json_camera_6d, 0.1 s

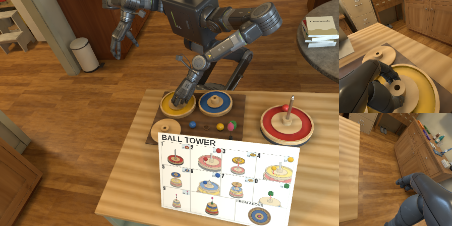R -203 -302 1184, 19 66 73, -74 59 -34, 96, tips 15 -12 123, 21 106 124, 4 106 125, -13 107 122, -28 104 102. L 40 -65 1200, -17 48 86, 52 -70 49, 26, tips 15 -26 124, 24 -68 125, 5 -67 125, -10 -40 62, -21 -40 56. Base. Camera 885, -19 -66 -73
{"right": {"position": [-0.203, -0.302, 1.184], "rotation": [0.651, 0.473, -0.594, -0.736, 0.586, -0.340], "gripper": 0.096, "thumb": [0.015, -0.012, 0.123], "index": [0.021, 0.106, 0.124], "middle": [0.004, 0.106, 0.125], "ring": [-0.013, 0.107, 0.122], "little": [-0.028, 0.104, 0.102]}, "left": {"position": [0.040, -0.065, 1.200], "rotation": [-0.835, -0.536, 0.128, 0.523, -0.697, 0.491], "gripper": 0.026, "thumb": [0.015, -0.026, 0.124], "index": [0.024, -0.068, 0.125], "middle": [0.005, -0.067, 0.125], "ring": [-0.010, -0.040, 0.062], "little": [-0.021, -0.040, 0.056]}, "base": [0.000, 0.000, 0.000]}

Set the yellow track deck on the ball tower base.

{"right": {"position": [-0.203, -0.302, 1.184], "rotation": [0.651, 0.473, -0.594, -0.736, 0.586, -0.340], "gripper": 0.096, "thumb": [0.015, -0.012, 0.123], "index": [0.021, 0.106, 0.124], "middle": [0.004, 0.106, 0.125], "ring": [-0.013, 0.107, 0.122], "little": [-0.028, 0.104, 0.102]}, "left": {"position": [0.043, -0.079, 1.178], "rotation": [-0.837, -0.535, 0.119, 0.516, -0.697, 0.498], "gripper": 0.011, "thumb": [0.018, -0.058, 0.111], "index": [0.022, -0.050, 0.120], "middle": [0.006, -0.053, 0.120], "ring": [-0.010, -0.040, 0.059], "little": [-0.021, -0.040, 0.055]}, "base": [0.000, 0.000, 0.000]}
